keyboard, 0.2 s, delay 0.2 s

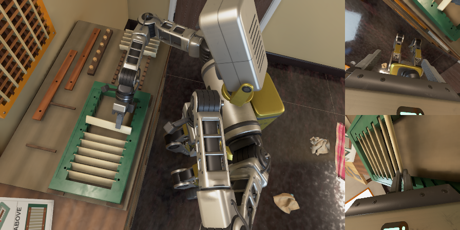R -116 868 386, -17 82 -55, 16 57 81, 7. L 134 665 271, 0 100 0, -21 0 98, 110. Base. Camera 950, 11 89 45, 99 -12 0

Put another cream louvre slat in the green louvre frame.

R> a2 f4 s2 q1 l1 x7
